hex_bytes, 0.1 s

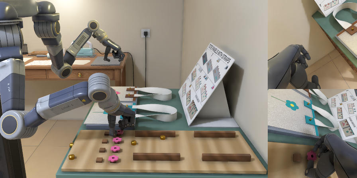R -58 454 904, 1 100 1, 53 -1 85, 14, tips 17 26 106, 17 67 107, 6 44 70, -10 40 62, -21 39 56. L -118 345 1599, 0 100 0, -100 0 5, 30, tips 16 -16 107, 16 -78 108, 6 -44 74, -10 -40 66, -21 -39 60. Base. Camera 473, 0 30 95, 100 1 0

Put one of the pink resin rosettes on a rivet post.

800800800800800800FFF80080080080A7EF8028008007EC8017FE7EC800800800800800800800800800AF6800800800800800800800800800800800800800800800800800800
